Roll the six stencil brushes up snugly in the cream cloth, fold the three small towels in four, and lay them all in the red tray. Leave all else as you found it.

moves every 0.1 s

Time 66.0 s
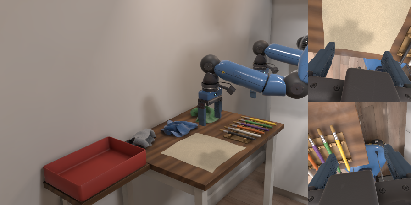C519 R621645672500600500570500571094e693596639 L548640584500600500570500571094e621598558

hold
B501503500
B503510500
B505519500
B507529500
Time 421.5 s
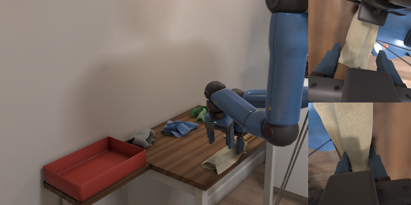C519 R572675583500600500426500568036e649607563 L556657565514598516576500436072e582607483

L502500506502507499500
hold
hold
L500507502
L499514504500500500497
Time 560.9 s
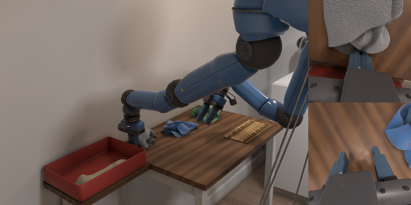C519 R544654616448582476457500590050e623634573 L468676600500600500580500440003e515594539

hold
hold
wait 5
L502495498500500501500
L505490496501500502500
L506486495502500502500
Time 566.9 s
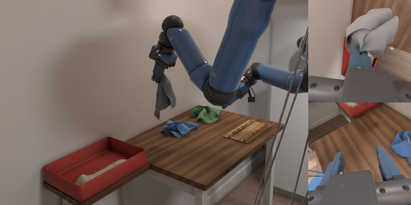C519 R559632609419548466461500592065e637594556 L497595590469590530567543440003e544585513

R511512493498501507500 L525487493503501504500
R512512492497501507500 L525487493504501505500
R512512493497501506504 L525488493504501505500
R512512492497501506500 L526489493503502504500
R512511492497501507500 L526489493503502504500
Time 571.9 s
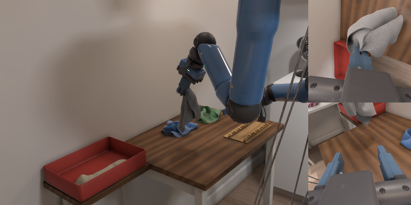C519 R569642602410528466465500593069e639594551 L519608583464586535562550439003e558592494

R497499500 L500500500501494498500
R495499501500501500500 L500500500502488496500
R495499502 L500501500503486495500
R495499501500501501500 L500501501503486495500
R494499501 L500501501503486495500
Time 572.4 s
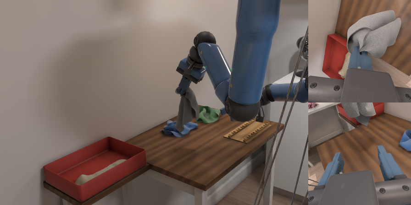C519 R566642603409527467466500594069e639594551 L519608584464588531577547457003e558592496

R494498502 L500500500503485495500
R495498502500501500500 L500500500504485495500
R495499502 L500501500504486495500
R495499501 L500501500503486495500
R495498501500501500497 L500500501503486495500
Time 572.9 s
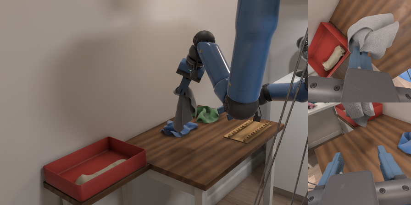C519 R563641604409527468467500594069e639594552 L519609584464589527590541483003e557591498

R495499501 L500500501503486495500
R494499502499501501500 L501501500503486495500
R494498502 L500501500503485495500
R495499501 L500501501503485495500
R495499501 L500501501503486495500
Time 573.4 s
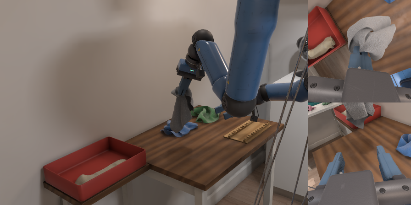C519 R560641605409526469468500595066e638594553 L519609584466591522594532511003e557591501

R495499502500501500500 L501501500503486495500
R495499502 L501500500504486495500
R495498501500501500500 L500500501504486495500
R495498501 L500501501503486495500
R494499501500501501497 L500501500503486495500
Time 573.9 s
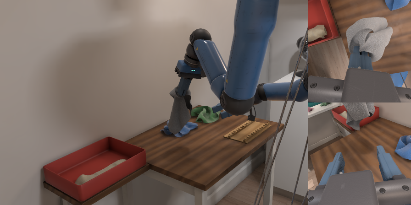C519 R557640606408526470469500595066e638594554 L519610585469593519590522538003e556590504

R494499502 L500501500503485495500
R495499502 L501500501503485495500
R495498502500501500500 L501500501503486495500
R495498502 L501500501504486495500
R495499501 L501501500504486495500
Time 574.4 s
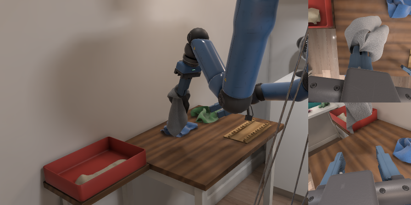C519 R554639607407525472471500596063e638594555 L519610585473595517577511562003e555589506

R495499501500501500500 L501501500503486495500
R495498501 L500500501503486495500
R494498502 L500500501503486495500
R494499502500501501500 L500501501503486495500
R495499501500501501497 L501501501503485495500
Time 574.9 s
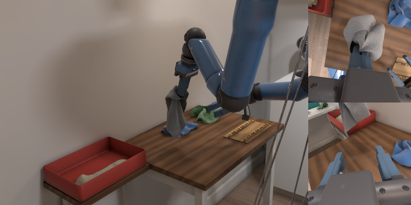C519 R551639607407524473472500596063e637594556 L519611586478596516558500581003e554589507

R495499501 L501500501504485495500
R495498502500501500500 L501500501504486495500
R495499502 L501500501503486495500
R495499501 L501500501503487495500
R497499501 L500501501502492497500
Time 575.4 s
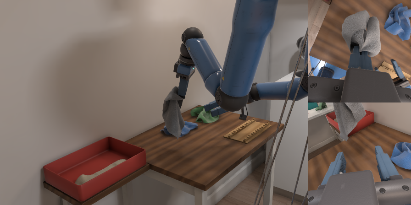C519 R549638608407524474473500596060e637594557 L520611586482597516537491593003e553588508

hold
hold
L500499499
hold
hold
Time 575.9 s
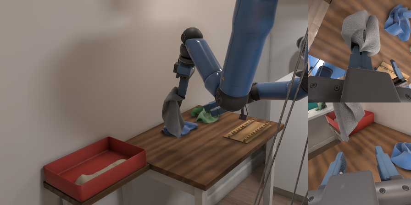C519 R549638608407524474473500596060e637594557 L520611586483597517535490593003e553588508

hold
hold
hold
hold
hold
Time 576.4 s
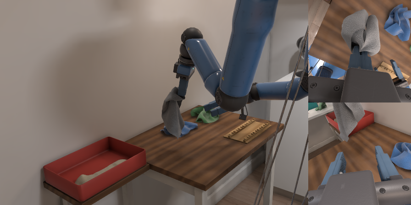C519 R549638608407524474473500596060e637594557 L520611586483597517535490593003e553588508

hold
hold
hold
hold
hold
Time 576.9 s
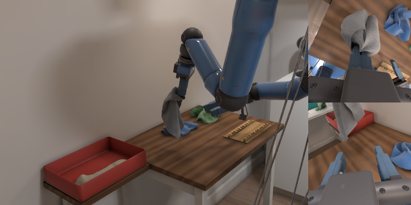C519 R549638608407524474473500596060e637594557 L520611586483597517535490593003e553588508

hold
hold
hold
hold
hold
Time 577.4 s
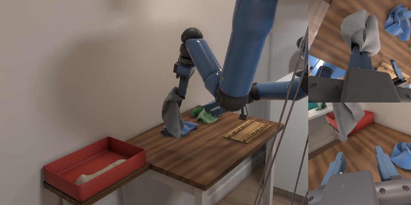C519 R549638608407524474473500596060e637594557 L520611586483597517535490593003e553588508

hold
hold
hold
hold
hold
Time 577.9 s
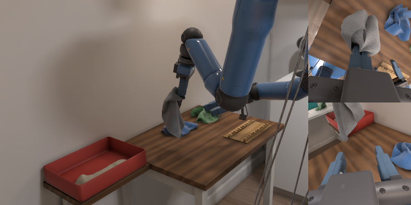C519 R549638608407524474473500596060e637594557 L520611586483597517535490593003e553588508

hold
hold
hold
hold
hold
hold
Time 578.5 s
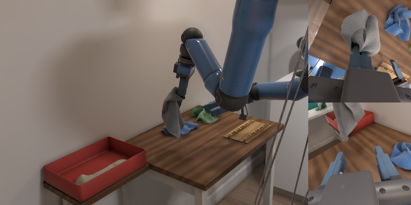C519 R549638608407524474473500596060e637594557 L520611586483597517535490593003e553588508

R490499498499501502497
R480497496499502504500
R476497495499502505500
R477497495499502504500
R477497495499502504492
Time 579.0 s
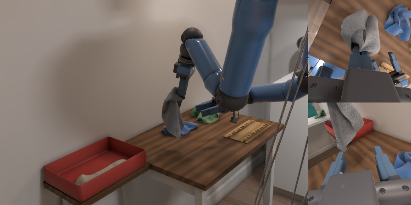C519 R538637606404517477476500597050e635594559 L520611586483597517535490593003e553588508

R477497495499502505489
R478497496499502505500
R478497496499502504496
R477497496499502504500
R479497495499502504500
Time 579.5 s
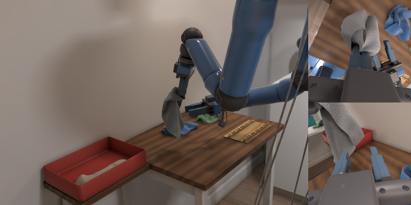C519 R525636604402508480480500598042e631593563 L520611586483597517535490593003e553588508

R487498497500501503500
hold
hold
hold
hold
R493500498
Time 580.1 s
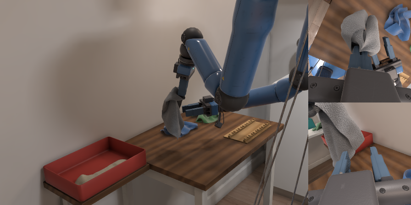C519 R523635604402507481481500598042e629593564 L520611586483597517535490593003e553588508

R486500496
R484499496
R485500496
R485500496500500501500
R485500496
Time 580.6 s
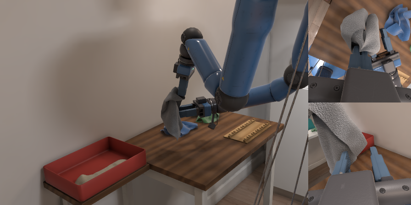C519 R516636602402506481480500598042e624592567 L520611586483597517535490593003e553588508

R485500496
R486500497
R491500498499499500500
hold
R500499500500500500500
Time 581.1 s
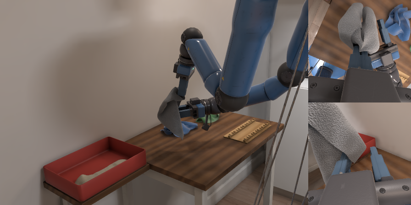C519 R509636600402505480480501598042e620591570 L520611586483597517535490593003e553588508

hold
hold
hold
hold
hold
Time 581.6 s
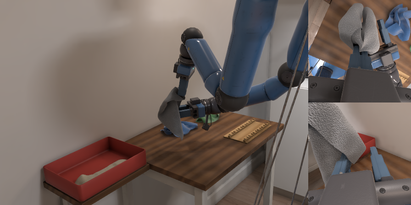C519 R509635600402505480480500598042e620591569 L520611586483597517535490593003e553588508

hold
hold
hold
hold
hold
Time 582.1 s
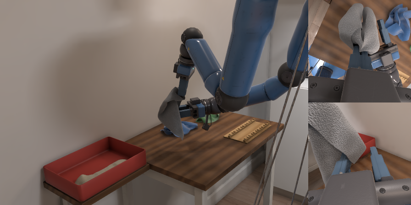C519 R509635600402505480480500598042e620591569 L520611586483597517535490593003e553588508

hold
hold
hold
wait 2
R500500500500500500494
R498500500
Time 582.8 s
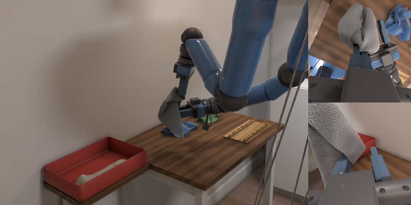C519 R509636600402505480480500598042e620591569 L520611586483597517535490593003e553588508

R496500500500500500488
R495500500
R496500500
hold
hold
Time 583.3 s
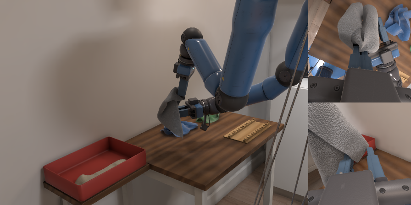C519 R507636600402505480480500598030e618590570 L520611586483597517535490593003e553588508

R500499500500500500494
hold
hold
R500500500500500500494
hold
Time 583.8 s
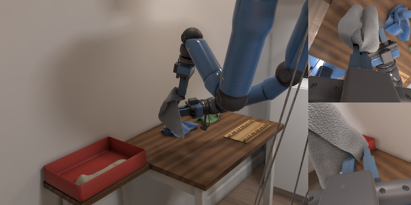C519 R507636600402505480480500598018e618590570 L520611586483597517535490593003e553588508

hold
hold
R500500500500500500495
hold
R500499500500500500497
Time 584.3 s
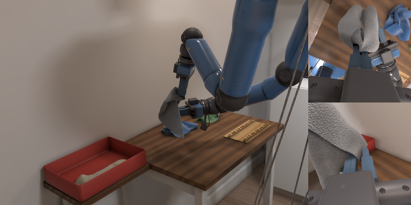C519 R507636600402505480480500598009e618590570 L520611586483597517535490593003e553588508

hold
R500500500
R500500500500500500497
hold
R500500501500500500505
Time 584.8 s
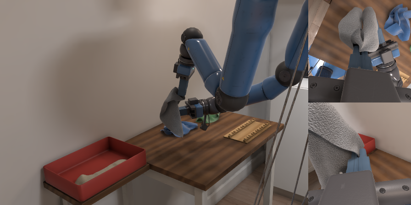C519 R507636600402505480480500598003e618590570 L520611586483597517535490593003e553588508

hold
hold
R500499500500500500495
hold
hold
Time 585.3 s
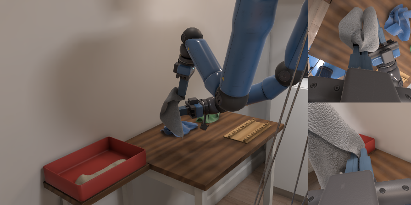C519 R507636601402505480480500598003e618590571 L520611586483597517535490593003e553588508

hold
hold
hold
hold
hold
hold
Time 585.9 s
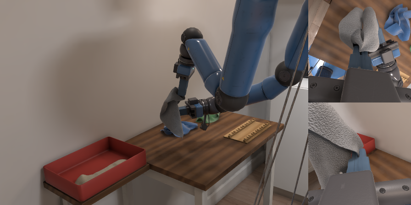C519 R507636601402505480480500598002e618590571 L520611586483597517535490593003e553588508

hold
hold
hold
R503498502502498498500 L500499499499505501500
R507497504505497495500 L499499498499511503500
R509497505505496494500 L499499498499514504500
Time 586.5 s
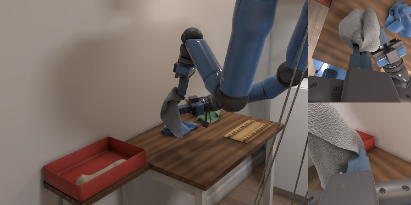C519 R509635602403511477477497597002e620591570 L519611586482597517545492589003e553589507

R509496505505496494500 L500499498499514504500
R509496505505495494500 L500499498498514504500
R508496504505495494500 L499499498498514504500
R508496505505496494500 L499499498499514504500
R508496505505496494500 L499499498499513504500
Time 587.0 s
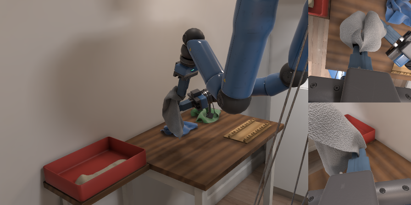C519 R514633605407525471468492594002e622591570 L519611585480596520567499574003e554589505

R508496504505496494500 L499499498498513504500
R508496504505496494500 L500499498498514504500
R508495504505495494500 L500499498499514504500
R508495504505495494500 L499499498499514504500
R508495503505496494500 L499499498498514504500
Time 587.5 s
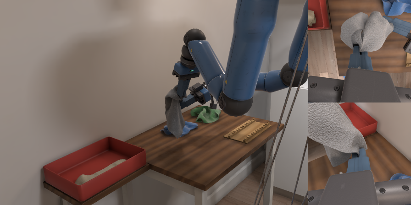C519 R518631607414538467459487590002e623591570 L519610584478595523584507554003e554590503

R508495503506496494500 L499499498498514504500
R508496503505495494500 L500499498499514504500
R508495503505495495500 L500499497499514504500
R508495503505496495500 L500500497498513504500
R508495503506496494500 L500500498498513504500
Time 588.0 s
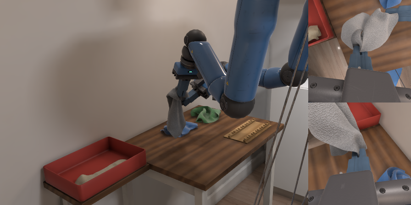C519 R522628609420549465452483586002e623591571 L519610583477594526594514532003e555591500

R508494501507497493500 L500500498499514504500
R508493499508499493500 L499500497499514504500
R509493498509500493500 L499499497498514504500
R509493497510500493500 L500499496498514504500
R510493497510500493500 L501500496498514504500
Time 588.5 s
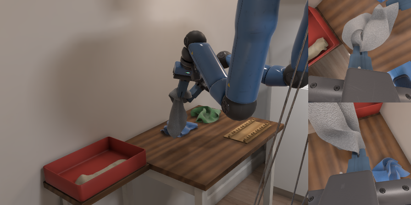C519 R527624608430566474447476581002e625592568 L518610581477593529597523503003e556592497

R510493498509500493500 L500501497498514504500
R510493497509500492500 L499500497499514504500
R510492497509500492500 L499500497499514504500
R511492496509499493500 L500500496498514504500
R511492496510499493500 L501501496498515504500
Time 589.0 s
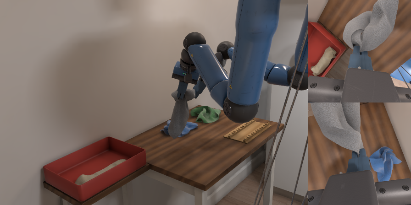C519 R533621607439578485443471577002e627593564 L518610579478592532593529479003e556592494

R511491496510500493500 L501501497498515504500
R511491496509500493500 L500500497498514504500
R512491495509499493500 L500500496498514504500
R512491495509500493500 L500500496499514504500
R511491495510500493500 L500501496499514503500
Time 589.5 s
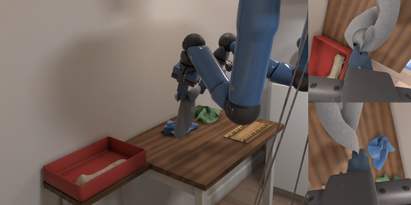C519 R540615604451587501439465570002e629593561 L518611577481592535580535451003e557593491

R511490495510500492500 L500501496498514503500
R511490495509500492500 L500500496498514504500
R511491495508500493500 L500500496498513504500
R507495497505500496500 L500500498499508502500
hold
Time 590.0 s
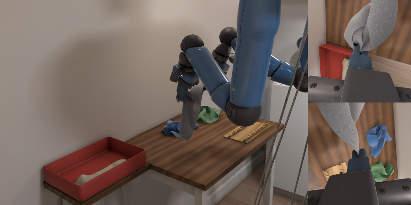C519 R545611602461591514435462565002e630593560 L518611576484592536566537435003e557593490

hold
hold
hold
R500499500
hold
